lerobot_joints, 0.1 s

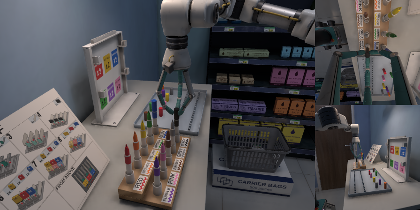R joints 111 31 -93 112 103 -90 115, 550 -42 137, 0 0 -100, 82 -57 0, 14, tips 0 -15 198, 11 7 198, -11 7 198. Torso joints 257. Base. Camera 450 578 487, 22 -86 -46, -97 -24 -3
{"j1.pos": 110.9, "j2.pos": 31.1, "j3.pos": -93.0, "j4.pos": 112.0, "j5.pos": 102.5, "j6.pos": -89.8, "j7.pos": 115.2, "grip.pos": 8, "thumb_x.pos": 0.0, "thumb_y.pos": -14.6, "thumb_z.pos": 197.7, "index_x.pos": 11.2, "index_y.pos": 6.9, "index_z.pos": 198.1, "middle_x.pos": -10.9, "middle_y.pos": 6.7, "middle_z.pos": 198.1, "t1.pos": 257.0, "forward.pos": 0.0, "left.pos": 0.0, "turn_left.pos": 0.0}

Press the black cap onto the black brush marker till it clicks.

{"j1.pos": 112.3, "j2.pos": 31.2, "j3.pos": -91.6, "j4.pos": 111.2, "j5.pos": 104.4, "j6.pos": -91.4, "j7.pos": 114.2, "grip.pos": 10, "thumb_x.pos": 0.0, "thumb_y.pos": -16.5, "thumb_z.pos": 197.7, "index_x.pos": 12.6, "index_y.pos": 7.8, "index_z.pos": 198.0, "middle_x.pos": -12.3, "middle_y.pos": 7.8, "middle_z.pos": 198.1, "t1.pos": 257.1, "forward.pos": 0.1, "left.pos": 0.0, "turn_left.pos": 0.0}
